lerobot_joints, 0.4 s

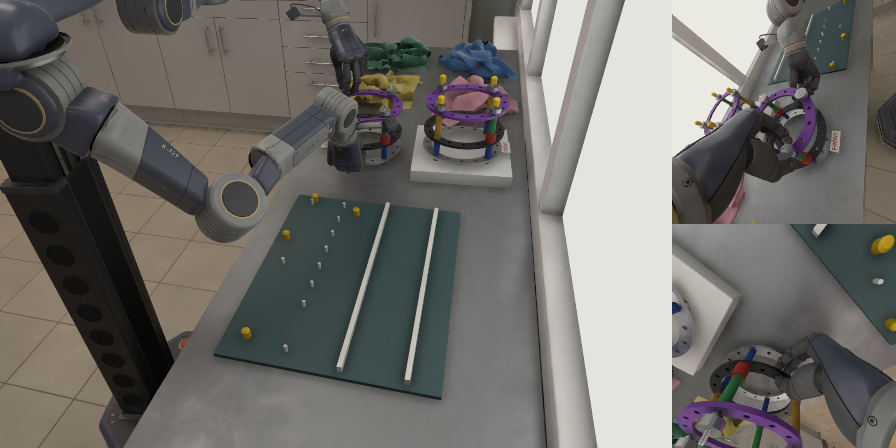R joints -4 53 -63 66 61 -63 152, 495 211 52, 12 94 -31, -4 -31 -95, 0, tips 15 39 123, 24 54 125, 6 53 126, -10 43 56, -22 42 51. L joints 80 85 -90 85 117 -68 -60, 458 359 138, 0 0 -100, -52 85 0, 19, tips 16 -29 125, 24 -62 125, 6 -63 126, -10 -42 58, -22 -41 53. Torso joints 659. Base. Camera 548 -823 641, -9 78 -62, 100 8 -4
{"right_j1.pos": -4.1, "right_j2.pos": 52.9, "right_j3.pos": -62.9, "right_j4.pos": 65.7, "right_j5.pos": 60.7, "right_j6.pos": -62.8, "right_j7.pos": 152.5, "right_grip.pos": 0, "right_thumb_x.pos": 14.9, "right_thumb_y.pos": 39.4, "right_thumb_z.pos": 123.4, "right_index_x.pos": 24.0, "right_index_y.pos": 53.8, "right_index_z.pos": 125.0, "right_middle_x.pos": 6.0, "right_middle_y.pos": 52.6, "right_middle_z.pos": 125.9, "right_ring_x.pos": -10.0, "right_ring_y.pos": 43.5, "right_ring_z.pos": 55.6, "right_little_x.pos": -22.0, "right_little_y.pos": 41.7, "right_little_z.pos": 50.6, "left_j1.pos": 80.2, "left_j2.pos": 85.1, "left_j3.pos": -90.5, "left_j4.pos": 85.1, "left_j5.pos": 116.6, "left_j6.pos": -68.1, "left_j7.pos": -60.2, "left_grip.pos": 20, "left_thumb_x.pos": 15.7, "left_thumb_y.pos": -28.6, "left_thumb_z.pos": 124.5, "left_index_x.pos": 23.7, "left_index_y.pos": -62.5, "left_index_z.pos": 125.1, "left_middle_x.pos": 6.0, "left_middle_y.pos": -62.9, "left_middle_z.pos": 125.6, "left_ring_x.pos": -9.9, "left_ring_y.pos": -41.8, "left_ring_z.pos": 58.3, "left_little_x.pos": -21.8, "left_little_y.pos": -40.8, "left_little_z.pos": 53.3, "t1.pos": 659.4, "forward.pos": 0.0, "left.pos": 0.0, "turn_left.pos": 0.0}

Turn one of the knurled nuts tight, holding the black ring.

{"right_j1.pos": -4.1, "right_j2.pos": 53.0, "right_j3.pos": -62.9, "right_j4.pos": 65.7, "right_j5.pos": 60.8, "right_j6.pos": -63.0, "right_j7.pos": 152.4, "right_grip.pos": 0, "right_thumb_x.pos": 16.9, "right_thumb_y.pos": 65.1, "right_thumb_z.pos": 112.0, "right_index_x.pos": 21.7, "right_index_y.pos": 44.6, "right_index_z.pos": 121.0, "right_middle_x.pos": 4.0, "right_middle_y.pos": 28.1, "right_middle_z.pos": 107.3, "right_ring_x.pos": -10.3, "right_ring_y.pos": 42.9, "right_ring_z.pos": 55.8, "right_little_x.pos": -21.7, "right_little_y.pos": 41.6, "right_little_z.pos": 50.5, "left_j1.pos": 61.7, "left_j2.pos": 85.8, "left_j3.pos": -89.2, "left_j4.pos": 62.5, "left_j5.pos": 121.3, "left_j6.pos": -99.1, "left_j7.pos": -105.0, "left_grip.pos": 4, "left_thumb_x.pos": 14.3, "left_thumb_y.pos": -36.3, "left_thumb_z.pos": 122.6, "left_index_x.pos": 23.8, "left_index_y.pos": -59.7, "left_index_z.pos": 124.2, "left_middle_x.pos": 6.0, "left_middle_y.pos": -59.1, "left_middle_z.pos": 124.3, "left_ring_x.pos": -10.0, "left_ring_y.pos": -42.1, "left_ring_z.pos": 58.7, "left_little_x.pos": -21.5, "left_little_y.pos": -40.7, "left_little_z.pos": 53.9, "t1.pos": 659.6, "forward.pos": 0.0, "left.pos": 0.0, "turn_left.pos": 0.0}
